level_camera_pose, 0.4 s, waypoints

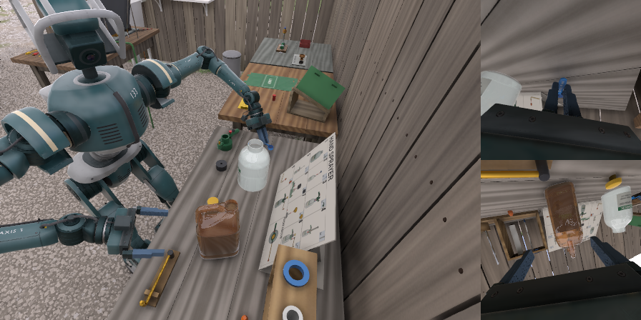R -194 592 350, 96 25 13, -14 0 99, 110. L 138 699 894, 34 78 -52, 81 3 58, 11. Base. Camera 746, 2 68 74, 100 -3 0
R452648338596525513486500599110 L534675473534578448581503558011 B500500500

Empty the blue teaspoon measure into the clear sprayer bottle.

L535681474534578448581503558000
